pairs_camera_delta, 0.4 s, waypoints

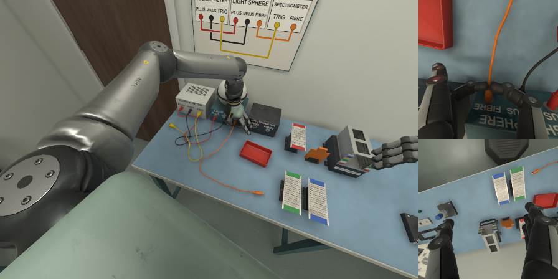R 460 73 334, 0 63 78, -84 -43 34, 126, tips 0 -75 145, 23 74 147, 0 74 147, -23 74 147. L 129 -69 801, 12 65 75, -91 -24 35, 0, tips 0 11 129, 23 -84 143, 0 -7 131, -23 -80 145. Base. Head 33 51. Camera 1477, 0 -63 -78

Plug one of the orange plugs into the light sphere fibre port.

R: position x=+1 y=-1 z=+1 rotation rx=-0.1 ry=+0.0 rz=+0.0 | L: position x=+1 y=-4 z=+1 rotation rx=+0.5 ry=+0.3 rz=-0.3 grip=-1 thumb thumb_x=+0 thumb_y=-2 thumb_z=-1 index index_x=+0 index_y=-2 index_z=+0 middle middle_x=+0 middle_y=+4 middle_z=-2 ring ring_x=+0 ring_y=+0 ring_z=+0 | base forward=+0 left=+0 turn_left=+0.0
